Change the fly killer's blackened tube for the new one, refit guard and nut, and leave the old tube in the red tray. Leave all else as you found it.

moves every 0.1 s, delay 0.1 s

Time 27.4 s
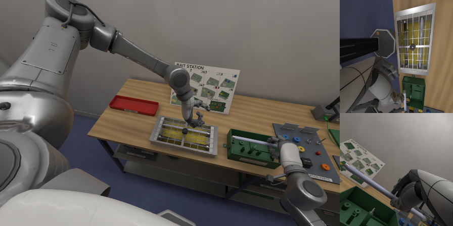C549 R619653331515574565517433572010t516537634i526564635m507564635r489546561e622628194 L540629355584554510546421541048t513481634i526417635m507417635r489457572e436536357 E524549

Rt496512496 L482540514514530540500
Rt496512496 L481534515513530542500
Rt496512496 L481528516511528544500
Rt496512496 L482524515510525543500
Rt496512496 L488528508507517532500e560534485
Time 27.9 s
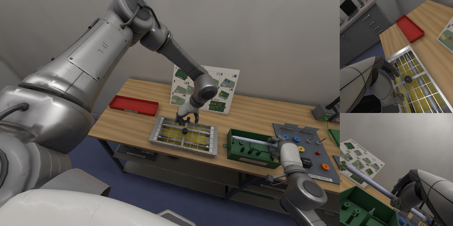C549 R619653331515574565517433572010t516537634i526564635m507564635r489546561e621628194 L527649363525597496596475487048t513481634i526417635m507417635r489457572e475534355 E524549

Rt496512496 L494535502504509518500e530545493
Rt496512496 L496535499502503507500e512543498
Rt496512496 L497528498e508530498
Rt495512496 L499516497500500500500e505517498
Rt495512496
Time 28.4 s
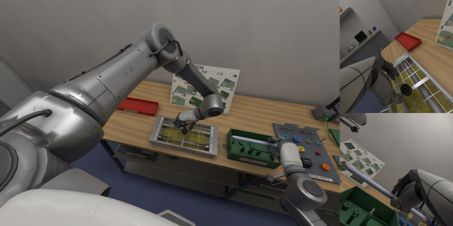C549 R619652331515574565517433572010t516537634i526564635m507564635r489546561e622628194 L523665366500600500597500474048t513481634i526417635m507417635r489457572e492551351 E524549

Rt495512496
Rt495512496
Rt495512496
Rt495512496
Rt495512496 L498499499
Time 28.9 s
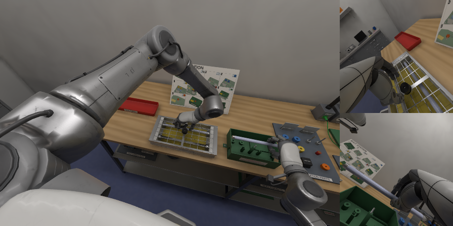C549 R619652331515574565517433572010t516537634i526564635m507564635r489546561e621628194 L523665366500600500596500474048t513481634i526417635m507417635r489457572e492552351 E524549

Rt495512496 L497499498
Rt495512496
Rt495512496
Rt495512496
Rt495512496
Rt495512496 L499502500t500497500i500503500m500503500
Rt495512496 L501508502t501495500i500505500m500505500
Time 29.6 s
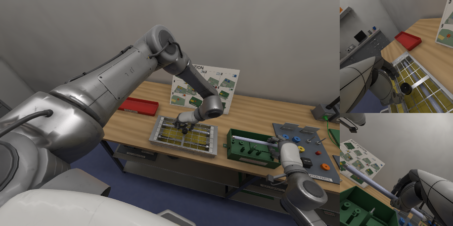C549 R619652331515574565517433572010t516537634i526564635m507564635r489546561e621628194 L523665365500600500596500474048t513481634i526417635m507417635r489457572e492552351 E524549

Rt495512496 L502514503i500505500m500505500
Rt495512496 L501516502t501496500i500505500m500505500
Rt495512496i500495499 L501514501t501497500i500505500m500505500
Rt495512496 L500511500t501497500i500505500m500505500
Rt495512496 L499507499t501496500i500505500m500505500
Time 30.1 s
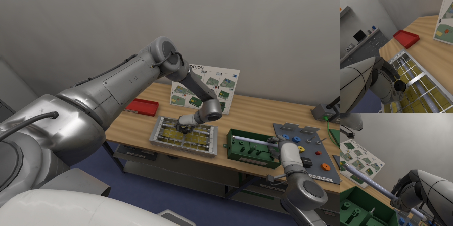C549 R619652331515574565517433572010t516537634i526564635m507564635r489546561e621628194 L524672367500600500596500474034t514475634i526425635m507425635r489457572e493559350 E524549

Rt495512496 L498503499i500505500m500505500
Rt495512496 Lt501496500i500505500m500505500
Rt495512496 Lt500501500i500501500m500505500
Rt495512496 Lt500498499i500502499m500501499
Rt495512496 Lt501491498i499505498m500503498r500500498
Rt495512496 L500499499500490500500t501487497i499506498m500504497r500500497
Rt495512496 L499499499501469500500t501488497m500505498r500500497
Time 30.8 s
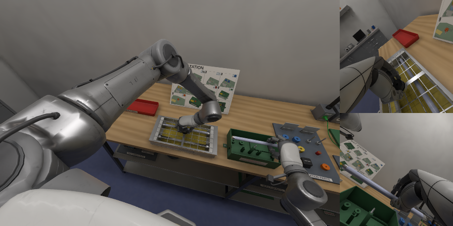C549 R619652331515574565517433572010t516537634i526564636m507564635r489546561e621628194 L524674367500600500596500474026t515473634i526430635m507430635r489457571e494560350 E524549

Rt495512496 L499499500501453500500t501489498i499506499r500500497
Rt495512496 L499499500500447500500t501488497i499508498m500506498r500500497
Rt495512496 L498499500500446500500t501486497i499509498m500507498r500500497
Rt495512496 L498499500500446499500t501485496i499510497m500508497r500500497
Rt495512496 L498499500500446499500t501485496r500499497
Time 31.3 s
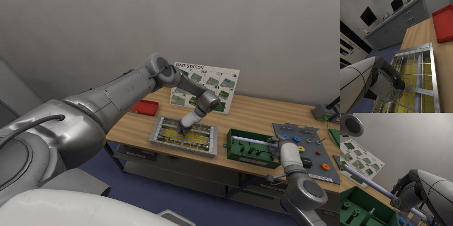C549 R619652331515574565517433572010t516537634i526564636m507564635r489546561e621628194 L524674366499600500586500551025t515471634i526430635m507430635r489457566e488572350 E524549

Rt495512496 L498499500500446500500t501485496r500499497
Rt495512496 L498499500500446500500t501485496r500499497e463509507
Rt495512496 L498499500500446499500t501485496
Rt495512496 L497499500500445499500t501484496r500499498
Rt495512496 L497498500500446499500t501484496i498508498
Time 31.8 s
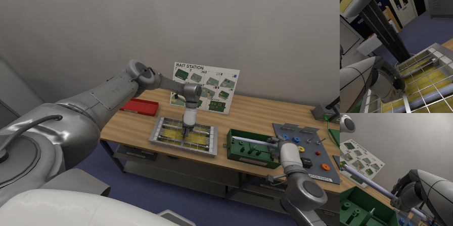C549 R619653331515574565517433572010t516537634i526564636m507564635r489546561e621628194 L524674367499600500503500600024t515471634i526431635m507431635r489455562e469579354 E524549

Rt495512496 L497498499500446499500t501484496r500499499
Rt495512496 L498499499500446499500t501484496r500499499
Rt495512496 L498498499500446499500t501484496
Rt495512496 L498498498500446500500t501484496e463487499
Rt495512496 L498499498500445500500t501485496
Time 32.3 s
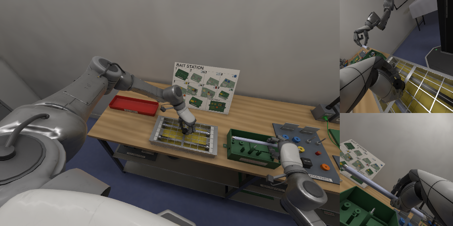C549 R619653331515574565517433572010t516537634i526564636m507564635r489546561e621628193 L525674367499600500417499556024t515471634i526430635m507431635r489454560e441576356 E524549

Rt495512496 L499499497501446499500t501485496
Rt495512496 L500499496501446499500t501485496
Rt495512496i498495498 L501498497500446499500t501484496e537464509
Rt495512496 L501498498500446500500t501483496e531483505
Rt495512496 L500498498501446501500t502483496m499505498e514512500
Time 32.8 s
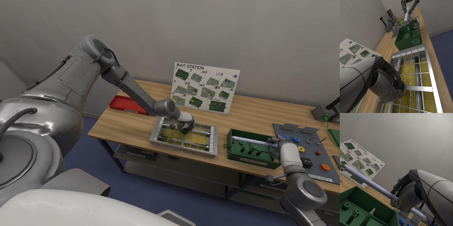C549 R619652331515574565517433572010t516537634i526564636m507564635r489546561e622628194 L525674367501600499409501459024t515472634i526431635m507432634r489454560e443560358 E524549

Rt495512496 L499499497501446502500t502482495i499506498
Rt495512496 L499499497501446502500t502481495
Rt495512496 L500499497501446502500t502482495e533522498
Rt495512496 L501499497501446502500t501483496
Rt495512496 L501499497501456502500t501483496i499508498e529518496
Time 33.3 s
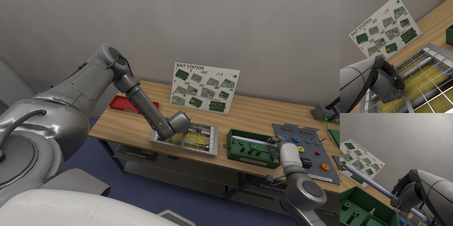C549 R619653331515574565517433572010t516537634i525564635m507564635r489546561e622628194 L524674367501600499486499401024t515472634i526431635m506432634r489454560e452568358 E524549

Rt495512496 L501499497501477502500t501483496
Rt495512496 Lt501484495
Rt495512496 Lt501484495m500507498
Rt495512496 Lt501485495
Rt495512496 L499499499500500500500t501485496
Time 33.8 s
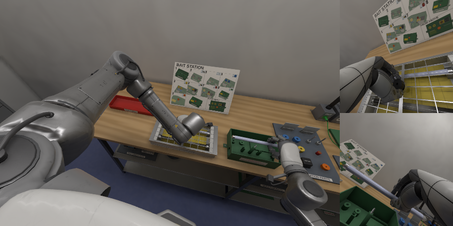C549 R619652331515574565517433572010t516537634i525564635m507564635r489546561e622628194 L524674367500600500526500404024t515471634i526430635m506431635r489454560e460573357 E524549

Rt495512496 Lt501485496
Rt495512496 Lt501484496
Rt495512496 Lt501484496
Rt495512496i500495498 L499499499t501484496
Rt495512496 Lt501485496i498509497
Rt495512496 Lt501485496
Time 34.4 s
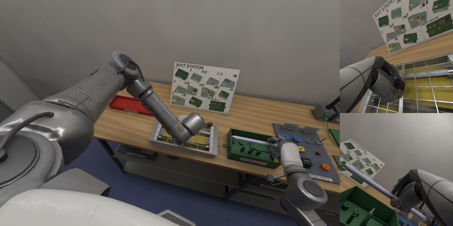C549 R619652331515574565517433572010t516537634i526564635m507564635r489546561e622628194 L524674367500600500526500404024t515471634i526430635m506431635r489454560e459573357 E524549

Rt495512496 Lt500484496
Rt495512496i499495499 Lt500488497i499507498m500505498
Rt495512496 Lt500496499i500502499m500502499
Rt495512496 Lt500501500i500499500m500499500
Rt495512496
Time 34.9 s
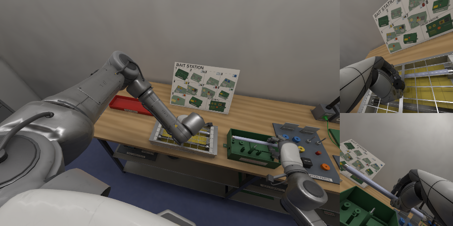C549 R619652331515574565517433572010t516537634i526564635m507564635r489546561e622628194 L524674367500600500526500403025t515471634i526429635m506430635r489454560e459573357 E524549

Rt495512496 Lt500501500i500499500m500499500
Rt495512496 Lt500501500m500499500
Rt495512496 Lt500503500i500497500m500497500
Rt495512496 Li500496500m500496500
Rt495512496 Lr500500501
Rt495512496 Lm500497500r500502505
Rt495512496m500495498 L499499500500504500500r500501506
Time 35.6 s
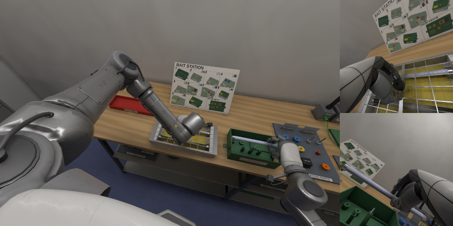C549 R619652331515574565517433572010t516537634i526564636m507564635r489546561e622628194 L524674367500600500526500404034t514475634i526424635m506425635r489454561e459573357 E524549

Rt495512496 L500499500500523499500m501499500r500501506
Rt495512496 L501499499500543499500r500501506e477483504
Rt495512496 L499499499500552499500r500501505
Rt495512496 L498499499500554499500e468481502
Rt495512496 L498499499500555499500
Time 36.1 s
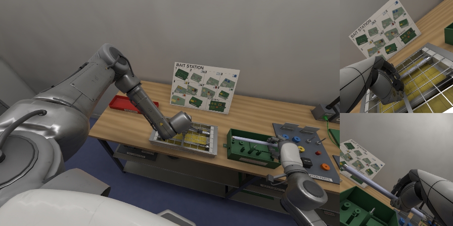C549 R619652331515574565517433572010t516537634i526564636m507564635r489546561e622628194 L525674367499600500466500406035t514475634i526424635m507424635r489456570e451568358 E524549

Rt495512496 L499498499500555498500e471488499
Rt495512496 L498498500499555498500
Rt495512496 L497499500499555499500
Rt495512496 L497499500499555500500
Rt495512496 L496499500499555500500
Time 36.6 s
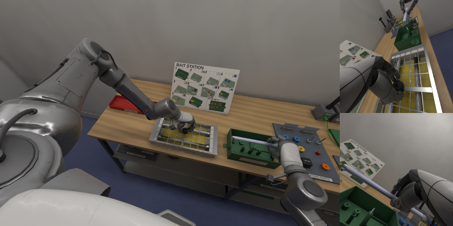C549 R619652331515574565517433572010t516537634i526564636m507564635r489546561e622628194 L525674367500600501402500480035t514476634i526424635m507424635r489456571e438563358 E524549

Rt495512496 L498499500499554499500
Rt495512496 L499499500499554499500
Rt495512496 L499499499499554499500
Rt495512496 L500498499500554500500
Rt495512496 L500498499500554500500
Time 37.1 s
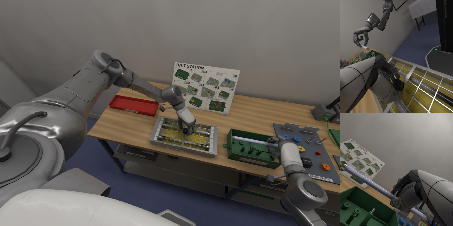C549 R619652331515574565517433572010t516537634i526564636m507564635r489546561e622628194 L524674367501600500430500572035t514476634i526424635m507424635r489456571e445572357 E524549

Rt495512496 L500498499500555500500
Rt495512496 L499499499500555501500
Rt495512496 L500498499500554501500
Rt495512496 L500499499500554501500
Rt495512496 L500499499501555501500
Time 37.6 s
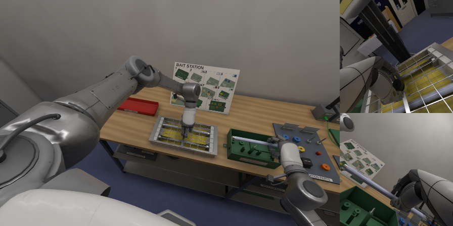C549 R619652331515574565517433572010t516537634i526564636m507564635r489546561e622628194 L524674367501600500523500597035t514476634i526424635m507424635r489456571e471576355 E524549

Rt495512496 L499498499501555501500
Rt495512496 L499498499501554501500e536482490
Rt495512496 L499499499500554501500e528483492
Rt495511496 L499498499500555501500
Rt495511496 L499499500501555500500
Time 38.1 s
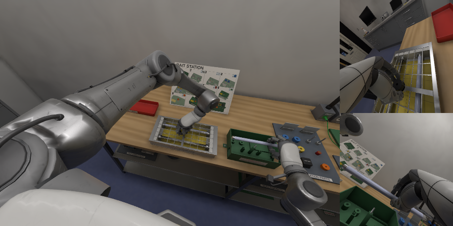C549 R619652331515574565517433572010t516537634i526564636m507564635r489546561e621628194 L524674367501600500595500532035t514476634i526424635m507424635r489456571e490569351 E524549

Rt495511496 L499498500501551500500e510479498
Rt495512496 L499498499500532501500
Rt495512496 L499498499500512501500
Rt495512496
Rt495512496
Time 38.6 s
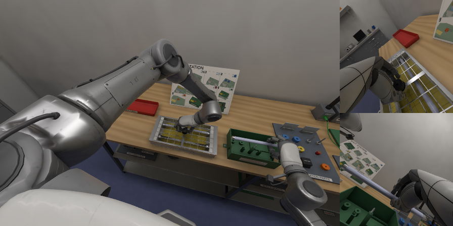C549 R619652331515574565517433572010t516537634i526564635m507564635r489546561e621628194 L524674367500600500596500474035t514476634i526424635m507424635r489456571e494560350 E524549

Rt495512496
Rt495512496
Rt495512496
Rt495511496i499495498 L499499499
Rt495511496
Rt495511496
Rt496512496
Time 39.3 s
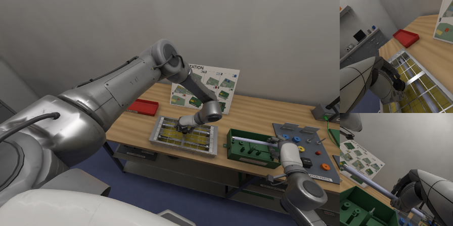C549 R619652331515574565517433572011t516537634i526564635m507564635r489546561e621628194 L524674367499600500597500474035t514476634i526424635m507424635r489456571e494560350 E524549

Rt496512496
Rt496512496 Lt500497500i500503500m500503500
Rt496512496 Lt501496500i500505500m500505500
Rt496512496
Rt496512496 Lt501497500i500505500m500505500
Rt496511496 Lt500501500i500505500m500505500
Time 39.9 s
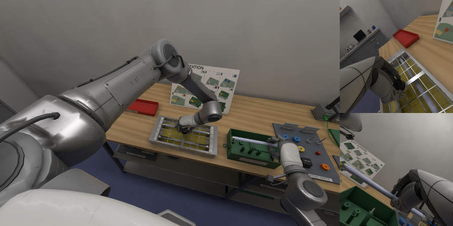C549 R619652331515574565517433572010t516537634i526564635m507564635r489546561e621628194 L524674367499600500597500474028t515472634i526428635m507429635r489456571e494560350 E524549

Rt496511496 Li499501500m499500500
Rt496511496 Lt500494499i499502499m500502499
Rt496511497 Lt501486497i499505498m500505497r500500497
Rt496511497 Lt501483496i499508498m500508497
Rt496511497 Lt501485496r500500497
Rt496512496 Lt501485496i499510497m499508497r500500497
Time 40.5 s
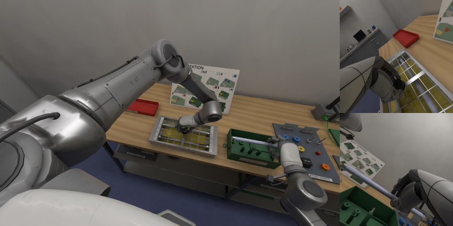C549 R619652331515574565517433572011t516537634i526564635m507564635r489546561e621628194 L524674367499600500597500474025t515471634i526429635m507430635r489456569e494560350 E524549

Rt496512496 Lt501485496r500500497
Rt496512496 L499499500500488499500t501485496r500500497
Rt496511497 L499499499501466499500t501484496i498509498r500499497
Rt496511497 L499499500500451500500t501485496r500499497
Rt496511497 L499499500500447500500t501484496r500499497
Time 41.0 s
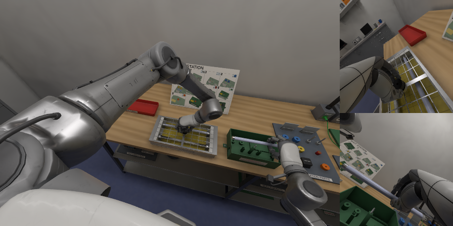C549 R619652331515574565517433572010t516537634i526564635m507564635r489546561e621628194 L524674367500600501600500497024t515471634i526430635m506431635r489456564e492564350 E524549

Rt496512496 L499499500500447500500t501485496
Rt496512496 L499499500500447500500t501485496r500499498
Rt496512496 L498499499500446500500t501485496
Rt496511496 L498499499500446499500t500485496r500499499
Rt496511496 L498499500500446499500t500484496m500507498
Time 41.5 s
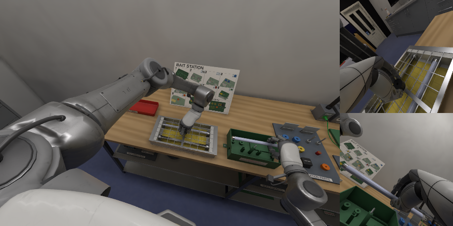C549 R619652331515574565517433572010t516537634i526564635m507564635r489546561e621628194 L524674366499600500557500582024t515471634i526430636m506431635r489454561e482577352 E524549

Rt496511496 L498498499500446499500t500484496
Rt496511497 L498498499500446500500t500484496
Rt496511497 L498499499500446500500t500484496
Rt496511497 L498499499500446499500t500484495e445495503
Rt496512496 L498498498500446499500t500484495
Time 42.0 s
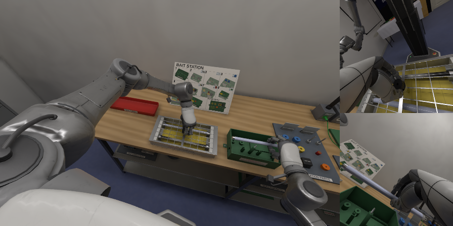C549 R619652331515574565517433572011t516537634i526564635m507564635r489546561e621628193 L525674367499600500461499592024t515471634i526430636m506431635r489454560e456579356 E524549

Rt496512496 L498498498500446499500t500484495
Rt496511496 L498499498501445499500t500484496m500506498
Rt496511496 L499499498501445499500t500484496
Rt496511497 L500499497500446499500t500484496
Rt496511497 L501499496500446499500t500484496
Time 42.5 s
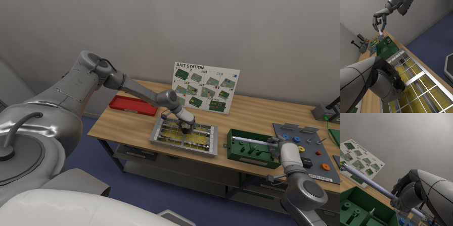C549 R619652331515574565517433572010t516537634i526564635m507564635r489546561e622628194 L525674367499600500401499516024t515471634i526430636m506431635r489454560e435571356 E524549

Rt496511497 L502498496500446500500t500483496e540463509
Rt496512496 L501498497501446500500t500482495i499507497e528487504
Rt496512496 L500498497501446501500t500481495i499506498m500504498e513514500
Rt496511496 L499499496501447502500t500480494e510529498
Rt496511496 L499499496501447502500t500481495e520528498
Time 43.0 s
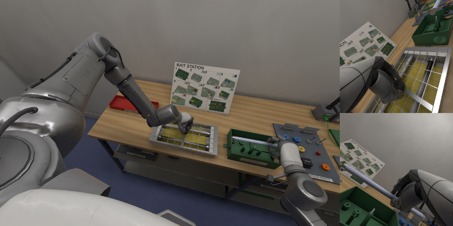C549 R619652331515574565517433572010t516537634i526564635m507564635r489546561e622628194 L525673367502600499434500425024t515473634i525432635m506433635r489454560e445561359 E524549

Rt496511497 L500499497501446502500t500482495e531526497
Rt496511497 L501499497501446502500t500483496e536523496
Rt496511497 L502499497501458502500t499483495
Rt496512496 L501499497501480501500t499483495
Rt496512496 Lt499484495i499508497
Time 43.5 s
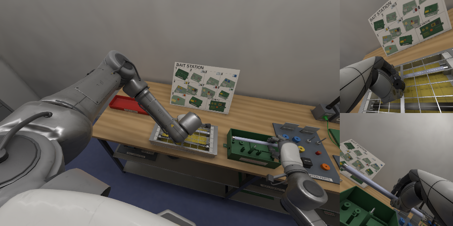C549 R619652331515574565517433572011t516537634i526564635m507564635r489546561e622628194 L524673367500600500521500402024t515471634i525430635m506431635r489454560e457574357 E524549

Rt496512496 Lt499484496i499509497m500507498
Rt496511496 Lt499485496
Rt496511496 Lt499492498i499505499m500503499
Rt496511496 Lt500499500i500500501m500499500
Rt496511497 Lt500501500i500499500
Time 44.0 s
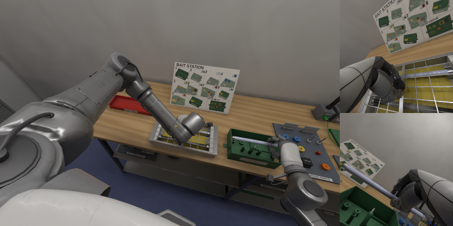C549 R619652331515574565517433572010t516537634i526564635m507564635r489546561e622628194 L524673367500600500526500403024t515471634i526430635m506431635r489454560e458574357 E524549

Rt496511497 Li500499500m500499500
Rt496511497 Lt500501500
Rt496512496 Lt500501500i500499500m500499500
Rt496512496 L500499499500500500500t499504500i500497500m500497500
Rt496511496 L500499499t500503500i500496500m500496500
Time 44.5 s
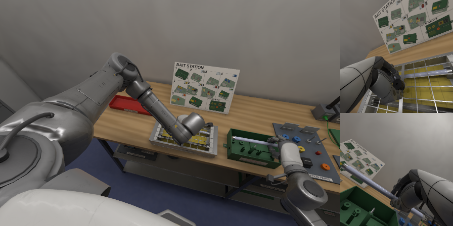C549 R619652331515574565517433572010t516537634i526564635m507564635r489546561e622628194 L524673367500600500526500403029t515473634i526427636m506428635r489454560e458574357 E524549

Rt496511496 Lt500501500i500498500
Rt496511496 Li500498500r500501503
Rt496511497 L499499500500512500500r500501506
Rt496511497 L499499500500533499500m501499500r500501506e481484504
Rt496511497m499494498 L498499500500549499500t500501500r500501506
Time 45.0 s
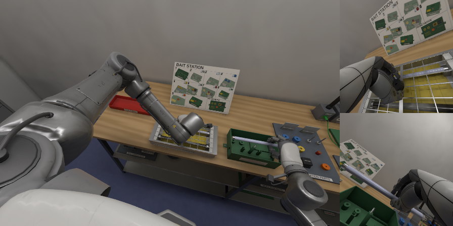C549 R619652331515574565517433572011t516537634i526564635m507564635r489546561e622628194 L525673367500600500513500401034t514474634i526424636m506424635r489455564e457574357 E524549

Rt496512496 L497499499500554499500r500501505e467478503
Rt496512496 L497499499500555499500r500501504
Rt496512496 L498499499499554499500e472484500
Rt496511496 L499499499499554499500r500501501
Rt496511496 L499498499500555499500
